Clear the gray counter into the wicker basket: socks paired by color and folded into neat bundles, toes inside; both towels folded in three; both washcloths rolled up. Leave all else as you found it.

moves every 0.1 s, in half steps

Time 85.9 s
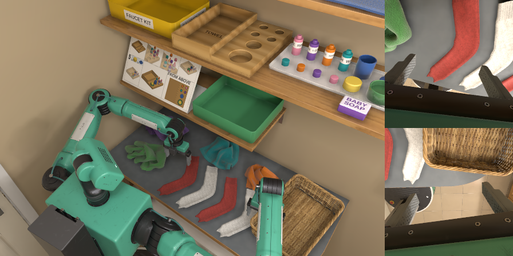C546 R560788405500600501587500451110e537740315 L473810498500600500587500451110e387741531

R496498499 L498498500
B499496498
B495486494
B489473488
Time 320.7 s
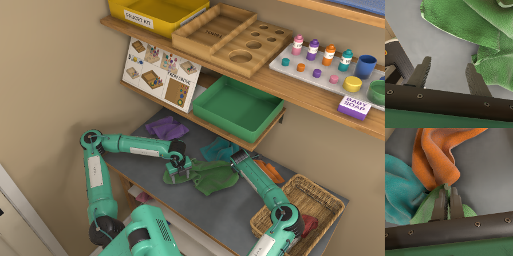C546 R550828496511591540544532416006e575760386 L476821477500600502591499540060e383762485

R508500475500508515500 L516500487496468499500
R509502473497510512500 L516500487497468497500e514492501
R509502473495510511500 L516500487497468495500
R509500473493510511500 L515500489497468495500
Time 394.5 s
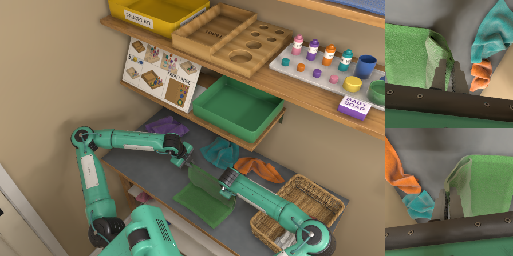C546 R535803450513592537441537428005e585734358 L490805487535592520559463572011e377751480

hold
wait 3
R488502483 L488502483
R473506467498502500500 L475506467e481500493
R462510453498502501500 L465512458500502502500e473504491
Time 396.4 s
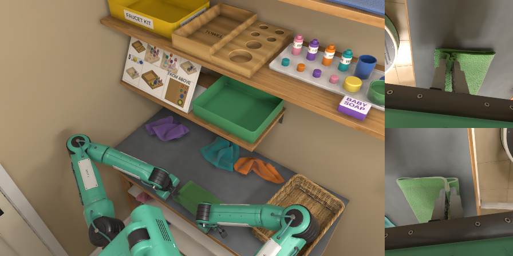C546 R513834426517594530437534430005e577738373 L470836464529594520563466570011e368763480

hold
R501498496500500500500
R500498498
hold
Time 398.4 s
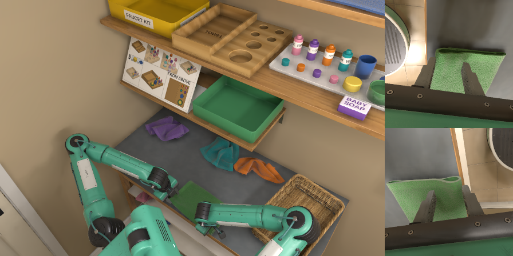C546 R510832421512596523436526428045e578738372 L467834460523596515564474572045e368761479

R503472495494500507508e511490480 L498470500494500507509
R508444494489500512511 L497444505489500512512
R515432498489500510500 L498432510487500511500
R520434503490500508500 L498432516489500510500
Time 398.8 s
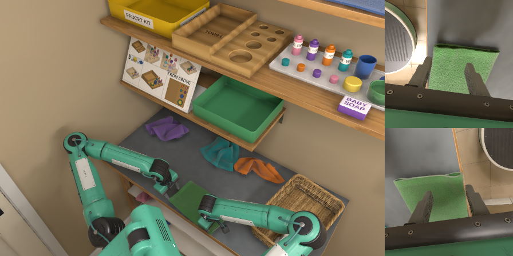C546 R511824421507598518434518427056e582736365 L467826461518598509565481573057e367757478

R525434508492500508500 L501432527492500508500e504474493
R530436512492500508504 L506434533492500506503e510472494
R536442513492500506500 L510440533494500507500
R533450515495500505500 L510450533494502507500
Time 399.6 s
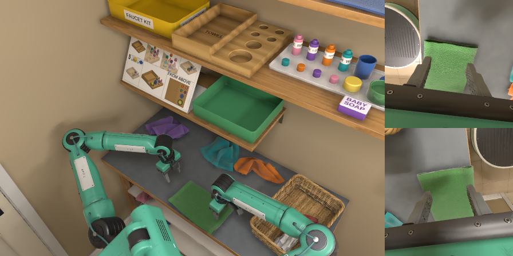C546 R521805425499600510434507425060e587735356 L468807472510599500567493574060e370751477

R520498495498502500504
R542498490496502499510
R562498484496504501500e524510461
R574498485496504501508
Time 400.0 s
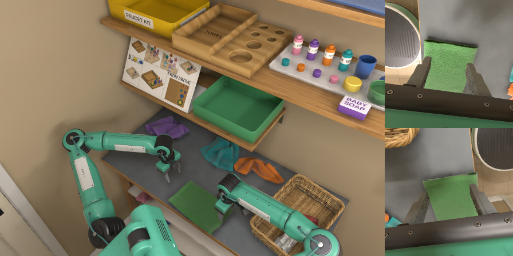C546 R528805424500600507432505427070e590736351 L468807472510599500567493574060e370751477

R581496487496504499500
R585498488494504499507
R585498490494504500500 L500498498
R584498494494504500506
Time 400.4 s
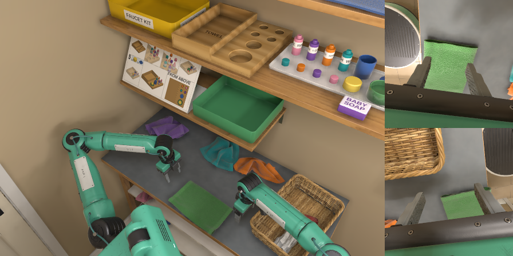C546 R547804422499600503430502428085e596741341 L468807472510599501567493574060e370751477

R583500498494504499500e514516477
R584500501494504499504e511512480
R593502507e511514482
R602508511500500498504
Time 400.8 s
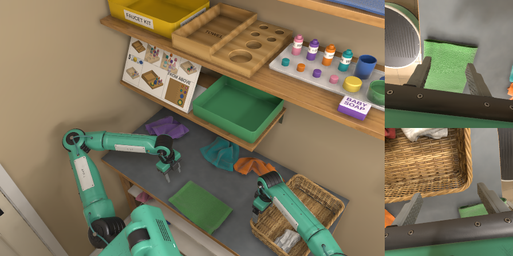C546 R566804423499600499428499430095e599744336 L468807472510599501567493574060e370751477

R601516515
R597520518500500498504
R579524516
R557528512
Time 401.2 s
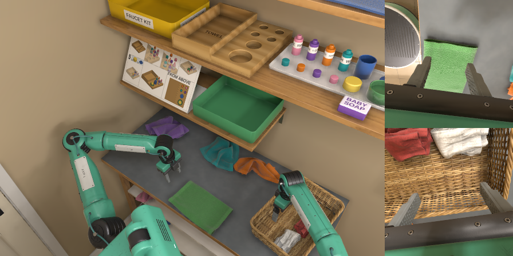C546 R587809426500600500429499430103e602750335 L469807472510599501567493574060e370751477

R530538505
R508550500
R500564498e506524510
R499576498e505528512
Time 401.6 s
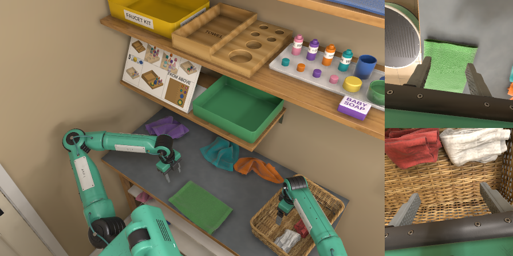C546 R591818427500600500429500430103e603755336 L468807472510599501567493574060e370751477

R499574498e505530512
R497560497e504524509
R499530498e502514507
hold
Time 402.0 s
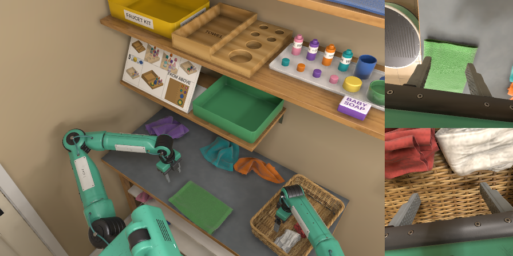C546 R591833427500600500429500430103e604760337 L469807472510599501567493574060e370751477

hold
hold
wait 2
R498498500
R498496500
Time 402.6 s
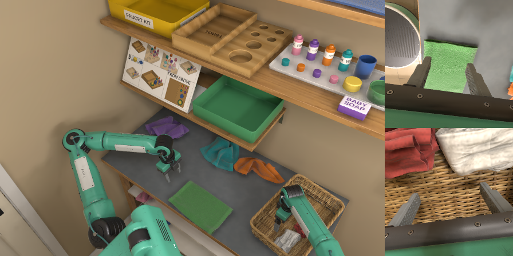C546 R591833428500600500428500430103e604760337 L469807472510599501567493574060e370751477

hold
hold
hold
R499502498
R499506498
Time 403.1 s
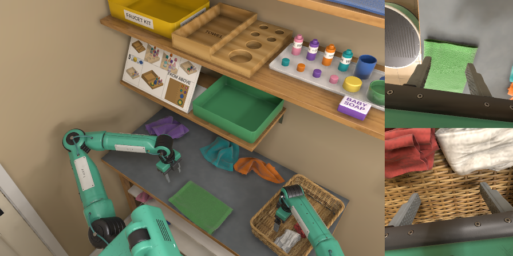C546 R591833428500600500429500430103e604760337 L468807472510599501567493574060e370751477

R499508498
R499508498
R499510498
R500510498
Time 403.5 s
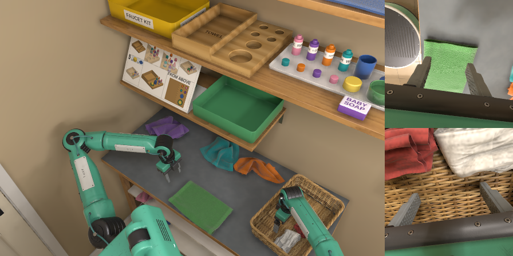C546 R591836428500600500428500430103e604761337 L468807472510599501567493574060e370751477

R500510500
R498510500
R499510498
R499508498
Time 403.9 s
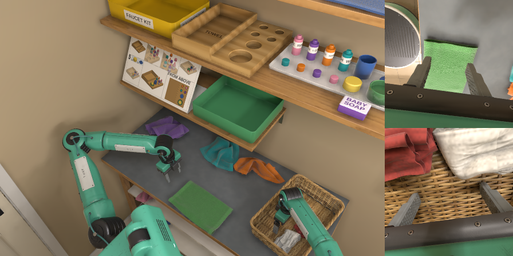C546 R591838428501600500428500430103e605762338 L468807472510599501567493574060e370751477

R499498498
hold
hold
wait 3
R500498498
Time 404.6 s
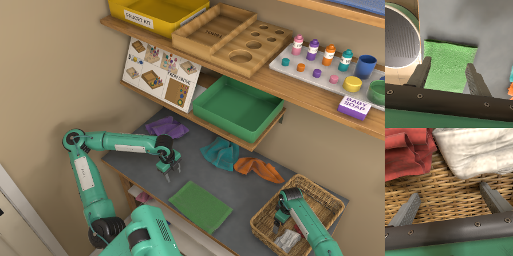C546 R591838428500600500428500430103e605762338 L469807472510599501567493574060e370751477

R503496495
R506496493
R506496491
R507496489
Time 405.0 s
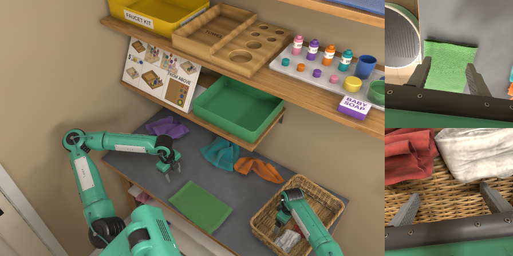C546 R592837426500600500428500430103e605762336 L469807472510599501567493574060e370751477

R507496489
R506496491500500502500
R506498491
R507498489
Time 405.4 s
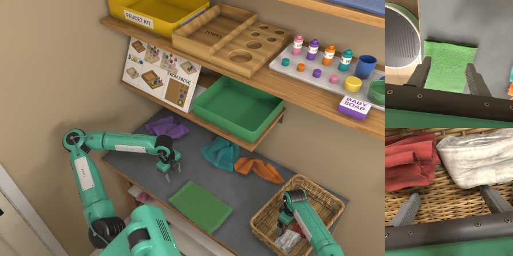C546 R594837425499600500428499430103e605762335 L469807472510599501567493574060e370751477

R507498489
R509498490
R509498490
R507498489
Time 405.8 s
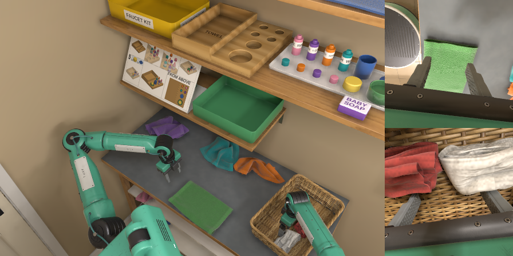C546 R596837423499600500428499430103e606763332 L469807472510599501567493574060e370751477

R506498491
R506500491
R507500489
R507498489
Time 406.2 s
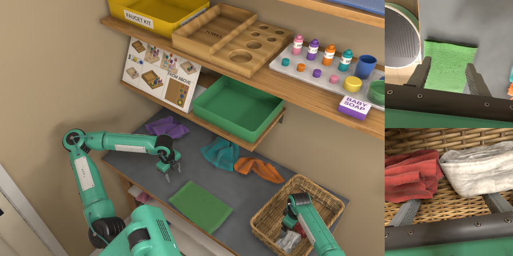C546 R597837421499600500428499430103e606763330 L469807472510599501567493574060e370751477

R507498489
R507498489
R506498491
R506498491
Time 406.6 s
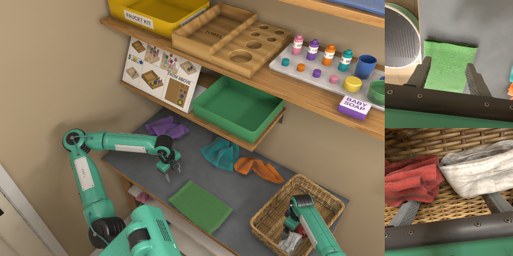C546 R599837419499600500429499430103e607763328 L469807472510599501567493574060e370751477

R509498490
R507498489
R507498489
R506498491
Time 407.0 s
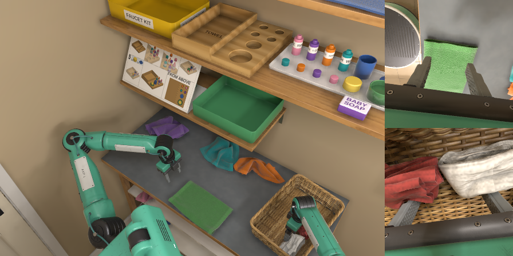C546 R601837417499600500428499430103e607763326 L469807472510599501567493574060e370751477

R506498491
R506498493
hold
hold
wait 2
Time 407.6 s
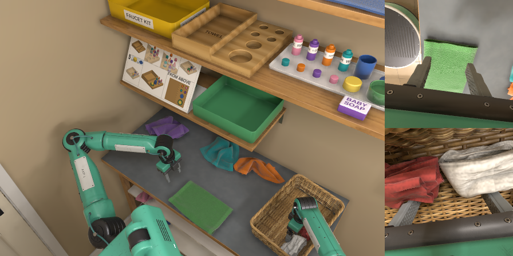C546 R602837416499600500429499430103e607764325 L469807472510599501567493574060e370751477

R484488513
R471474524
R471452526e491476527
R474436520500502500495e489466520
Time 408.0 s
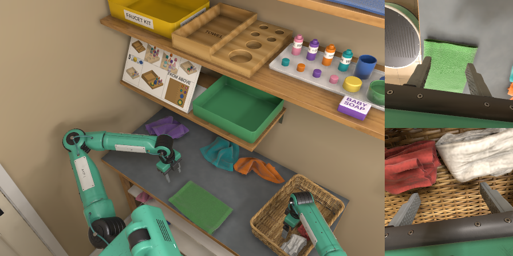C546 R598831421499600500429499430103e606761329 L469807472510599501567493574060e370751477

R477430517500504500500
R475430516500506500495
R469432517500514500500
R463438517500518500496
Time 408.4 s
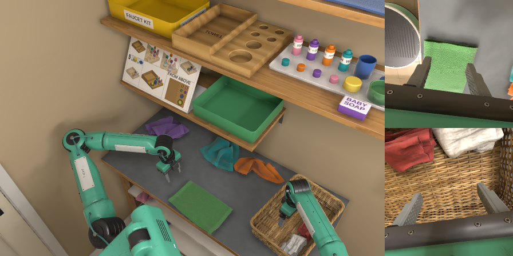C546 R592816425499600500424499435094e603754332 L469807472510599501567493574060e370751477

R463446517500518500500
R465456516500516500500
R480476507
R494492500500502500500
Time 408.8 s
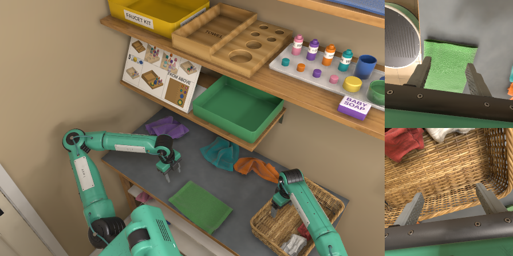C546 R585808428499600500418499443090e601749336 L468807472510599501567493574060e370751477

hold
hold
R480496497502508500500e495490503 L499498498500508500500
R458494496502516500496 L499498498500516500500
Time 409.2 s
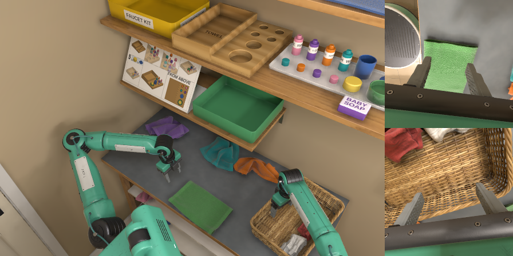C546 R585807428499600500417499444090e601748336 L469807472510599500567493573060e370751477

R441490496500522502500 L499500498500520500500
R431490495500526502492 L499500498500524500500
R421492495501530502500 L501502496500530500500
R417492496501534504496 L499502496500534498500
